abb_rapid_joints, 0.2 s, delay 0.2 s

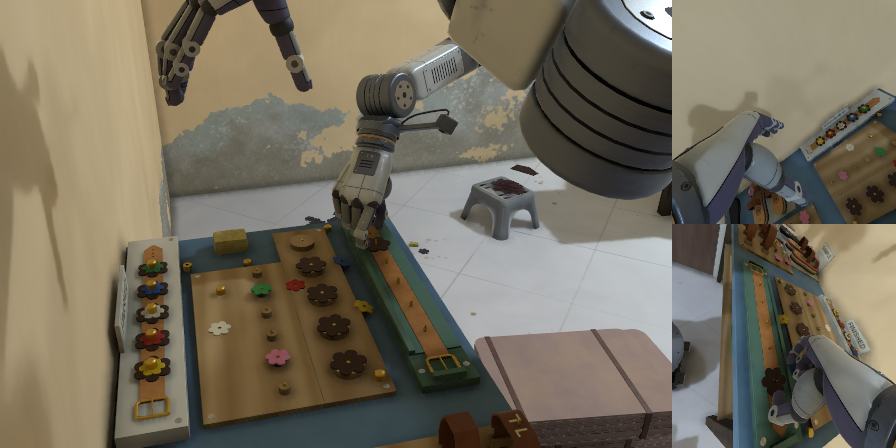R joints 21 64 -43 115 75 -50 -25, 433 -234 18, 0 0 -100, 50 87 0, 29, tips 16 17 107, 17 77 108, 7 44 70, -10 41 61, -21 39 55. L joints 94 19 -69 89 59 -97 63, 611 27 355, 0 0 -100, -100 0 0, 96, tips 15 12 123, 21 -106 124, 4 -106 125, -13 -107 122, -28 -104 102. Torso joints 705. Base. Camera 608 659 546, -12 -87 -48, -99 14 -1
T_ROB_R: MoveAbsJ [21.4,64.5,-42.7,115.4,75.2,-49.8,-25.2], vmax, fine, tool0;
T_ROB_R: g_MoveTo 28.7;
T_ROB_R: Set_thumb [16.4,16.6,107.0];
T_ROB_R: Set_index [16.5,77.0,107.8];
T_ROB_R: Set_middle [6.6,43.5,70.1];
T_ROB_R: Set_ring [-10.0,40.7,60.7];
T_ROB_R: Set_little [-21.5,39.2,55.1];
T_ROB_L: MoveAbsJ [94.1,18.9,-69.1,89.4,58.7,-97.4,62.6], vmax, fine, tool0;
T_ROB_L: g_MoveTo 96.0;
T_ROB_L: Set_thumb [15.1,12.0,123.1];
T_ROB_L: Set_index [21.1,-105.7,124.2];
T_ROB_L: Set_middle [4.0,-106.2,125.3];
T_ROB_L: Set_ring [-12.5,-106.9,121.6];
T_ROB_L: Set_little [-28.1,-104.4,102.2];
Set_torso [705.2];
Set_base [0.0,0.0,0.0];

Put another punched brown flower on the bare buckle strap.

T_ROB_R: MoveAbsJ [31.8,52.8,-44.4,105.3,73.6,-58.3,-25.8], vmax, fine, tool0;
T_ROB_R: g_MoveTo 28.9;
T_ROB_R: Set_thumb [16.3,16.5,106.9];
T_ROB_R: Set_index [16.4,76.5,107.8];
T_ROB_R: Set_middle [6.6,43.5,73.5];
T_ROB_R: Set_ring [-9.9,39.4,64.6];
T_ROB_R: Set_little [-21.4,39.2,58.1];
T_ROB_L: MoveAbsJ [94.1,19.0,-69.1,89.5,58.7,-97.5,62.6], vmax, fine, tool0;
Set_base [0.1,0.0,0.0];
